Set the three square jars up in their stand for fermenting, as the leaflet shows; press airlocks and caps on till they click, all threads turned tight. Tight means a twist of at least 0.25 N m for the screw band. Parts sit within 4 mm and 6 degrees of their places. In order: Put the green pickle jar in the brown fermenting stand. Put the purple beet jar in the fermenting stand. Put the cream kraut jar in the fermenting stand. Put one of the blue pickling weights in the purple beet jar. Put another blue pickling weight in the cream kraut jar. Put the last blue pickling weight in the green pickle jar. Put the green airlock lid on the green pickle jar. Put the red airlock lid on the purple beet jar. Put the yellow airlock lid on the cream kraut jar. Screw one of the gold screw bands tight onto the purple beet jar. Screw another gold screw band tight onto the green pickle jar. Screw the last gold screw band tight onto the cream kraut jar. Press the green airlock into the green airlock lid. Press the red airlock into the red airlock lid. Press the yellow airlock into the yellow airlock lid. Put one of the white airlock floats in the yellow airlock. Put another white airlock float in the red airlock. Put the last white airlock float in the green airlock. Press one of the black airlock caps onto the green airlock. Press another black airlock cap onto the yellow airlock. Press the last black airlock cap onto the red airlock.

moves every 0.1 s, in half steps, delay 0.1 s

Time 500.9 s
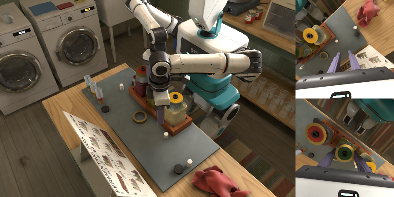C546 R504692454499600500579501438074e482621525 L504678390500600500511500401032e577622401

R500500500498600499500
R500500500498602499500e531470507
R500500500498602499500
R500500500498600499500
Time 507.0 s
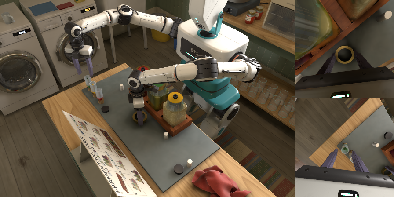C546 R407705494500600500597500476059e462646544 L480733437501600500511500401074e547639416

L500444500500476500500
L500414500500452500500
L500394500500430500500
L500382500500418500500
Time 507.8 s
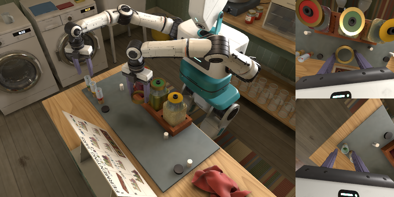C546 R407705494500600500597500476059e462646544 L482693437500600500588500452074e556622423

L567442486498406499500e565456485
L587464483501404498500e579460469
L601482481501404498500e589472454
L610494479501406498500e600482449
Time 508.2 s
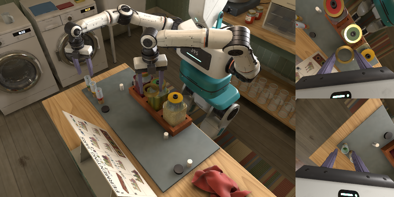C546 R407705494500600500597500476059e462646544 L499682434499600500597501523074e570612420

L612500479501412498500e599492451
L594502481501428498500e584496467
L569504487501446498500
L536504494501470496500
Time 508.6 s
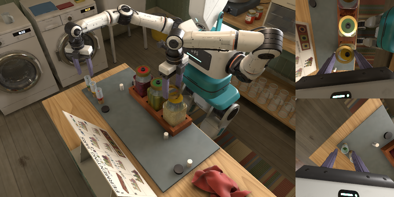C546 R407705494500600500597500476059e462646544 L520682429499600500567501574074e592609410

hold
hold
hold
hold
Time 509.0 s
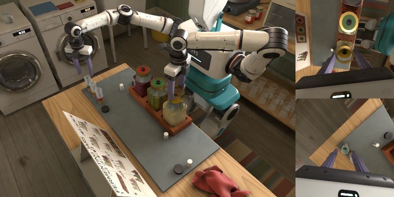C546 R407705494500600500597500476059e462646544 L523682429500600500560499580074e596609410

L500520500
L498538499
L498538499
L499528502
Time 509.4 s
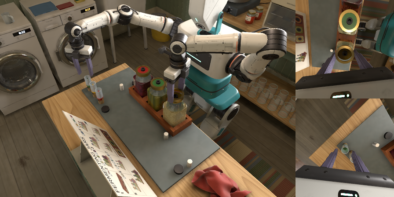C546 R407705494500600500597500476059e462646544 L523687429501600500560500580074e595609409

L500516500
hold
L499502502
hold
L499502502500506500504
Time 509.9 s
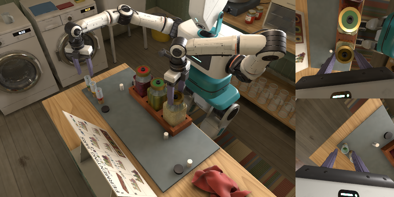C546 R407705494500600500597500476059e462646544 L523690429500600500560500580074e594610409

L500502500500530500500
L500502500500560500500
L498504499500584500500
L498504499500598500500
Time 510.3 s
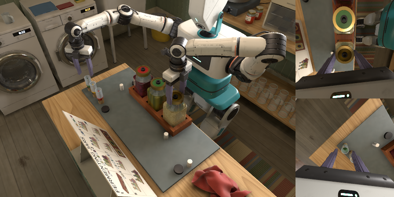C546 R407705494500600500597500476059e462646544 L523690429500600500577500564074e594612406

L498504499502604501500
L498504499502604501500e493528472
L498504499500604500500
L498504499500606500500
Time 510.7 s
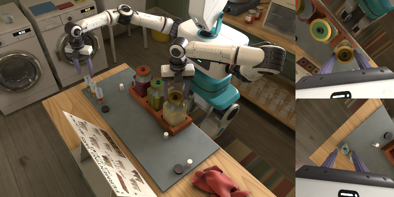C546 R407705494500600500597500476059e462646544 L523690429500600500600500493074e592618399

L498504499502606501500
L498504499500604500500
L498504499500604500500e489524483
L498504499500604500500
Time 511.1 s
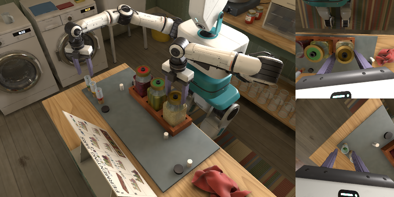C546 R407705494500600500597500476059e462646544 L523690429500600500565500424074e589625394

L498504499500604500500
L498504499501604498500
L497504501501606498500e488524487
L497504501500606500500
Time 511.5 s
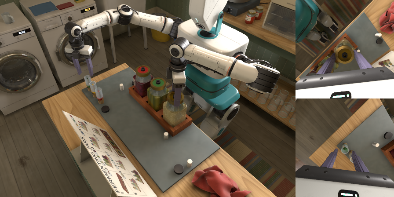C546 R407705494500600500597500476059e462646544 L523691429500600500493500400074e587631390

L497504501502604501500
L498504499502604501500
L499504502500604500500e491522490
L499504502501604498500
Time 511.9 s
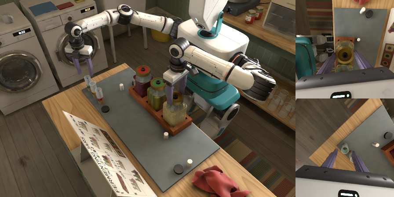C546 R407705494500600500597500476059e462646544 L523691429500600500418500443074e584637387

L500504500501606498500
L500504500501606498500e490524492
L500504500501604498500
L500504500501604498500e491516497
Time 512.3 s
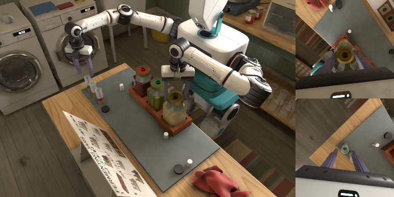C546 R407705494500600500597500476059e462646544 L523691429500600500400500509074e583641386

L500504500501606498500e498502499
L500504500500606500500
L500504500498604499500e499498502
L500504500499602497500e499496502
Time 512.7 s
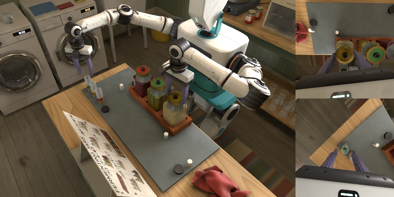C546 R407705494500600500597500476059e462646544 L523691429499600500436499577074e582644385

L500504500500592500500
L500504500498576499512
L500502500498544499500
hold
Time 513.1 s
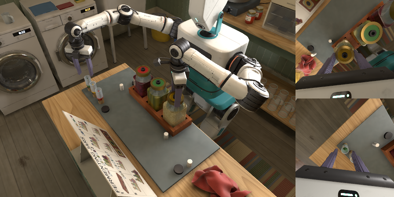C546 R407705494500600500597500476059e462646544 L523691429500600500498500600074e581645385

hold
L500502500
hold
L500500500500496500500
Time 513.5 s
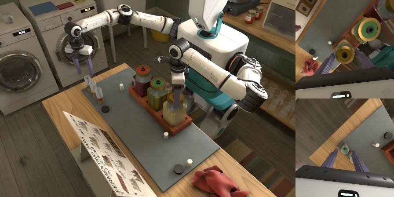C546 R407705494500600500597500476059e462646544 L523692429500600500505500600086e580645385

L500500500500472500500
L500500500500444500500e508486503
L500500500500424500500
L500498500500410500500e511478506
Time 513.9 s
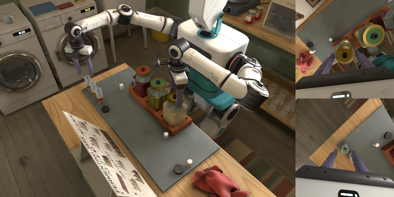C546 R407705494500600500597500476059e462646544 L523692429500600500476500597086e581644385

L500500500500404500500
L500500500500404500500
L500500500500404500500e512478507
L500500500500404500500
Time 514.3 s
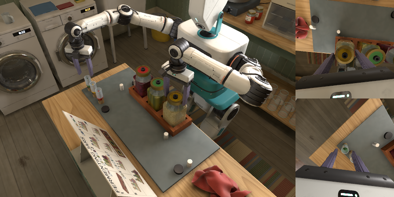C546 R407705494500600500597500476059e462646544 L523692429500600500417501556086e583640387

L500500500499404502500
L500500500499404502500e514476509
L500500500502404501500
L499498502502406501500
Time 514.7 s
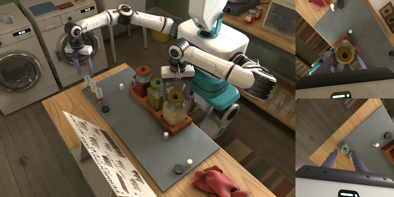C546 R407705494500600500597500476059e462646544 L523692429500600499401500486086e586634389

L500500500500406500500e510476512
L498500499500406500500
L500500500500416500500
L500500500499432502493
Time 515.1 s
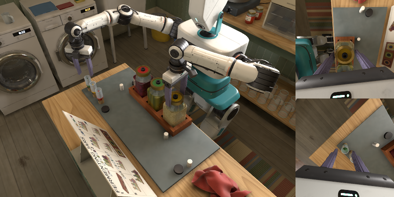C546 R407705494500600500597500476059e462646544 L523692429500600500434500425086e588630391

L500500500500460500500
hold
L500500500500500500493
hold
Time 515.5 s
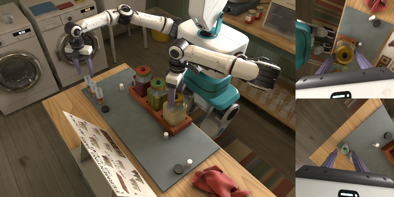C546 R407705494500600500597500476059e462646544 L523692429500600500455500411074e588628392

L500500500500500500493
hold
hold
L500500500500506500500
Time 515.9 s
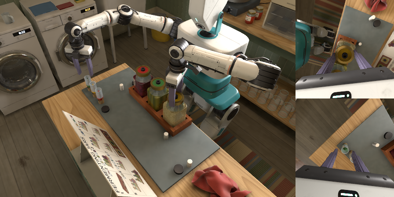C546 R407705494500600500597500476059e462646544 L523692429500600500455500411074e588628392

L500500500500530500500e500500500
L500500500500556500500
L500500500500576500500
L500500500500590500500
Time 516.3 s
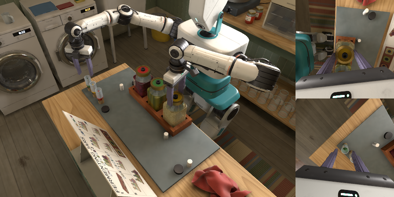C546 R407705494500600500597500476059e462646544 L523692429500600500431500428074e588629392

L500500500500596500500e491522488
L501500498500596500500
L501500498500596500500
L501500498500596500500e493520491
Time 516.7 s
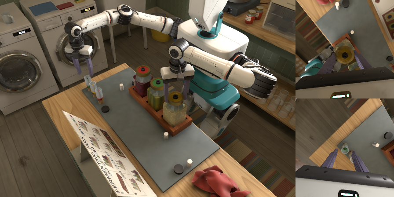C546 R407705494500600500597500476059e462646544 L523692429500600500400500492074e586634389

L499500497500596500500
R500502500 L499500497500596500500
R502520501 L499500497500596500500e492518493
R504538501 L498500499500596500500
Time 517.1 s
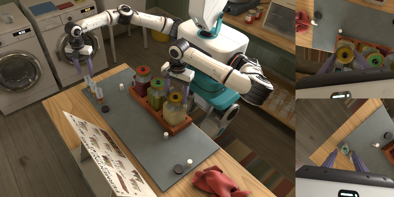C546 R407705494500600500597500476059e462646544 L523692429500600500421500561074e584639387

R502544501 L498500499500596500500
R501544498 L498500499500594500500
R500544500 L498500499500584500500e492514497
R499538502e497506503 L500500500500570500504
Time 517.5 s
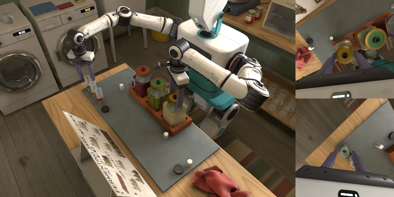C546 R407715494500600500597500476059e461649547 L523692429500600500479500598075e581644385

R500522500e498502499 L502500501500544500500
hold
hold
L500500500500502500504
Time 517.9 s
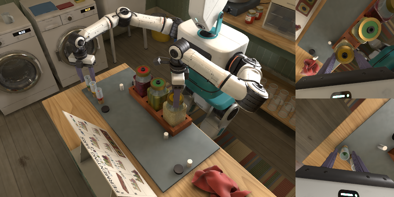C546 R407719494500600500597500476059e460651547 L523692429500600500504500600073e581645385

R500500500
hold
hold
R500500500500500500460 L500500500500502500515
R500500500500500500460
R500500500500500500460
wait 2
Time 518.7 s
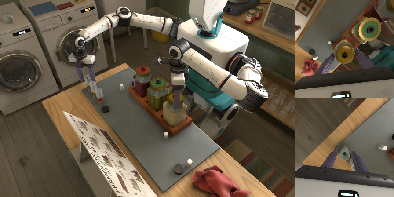C546 R407719494500600500597500476051e460651547 L523692429500600500505500600088e581645385

R500500500500500500460
hold
hold
R500482500 L501480498
R500450500 L501444498e507458515
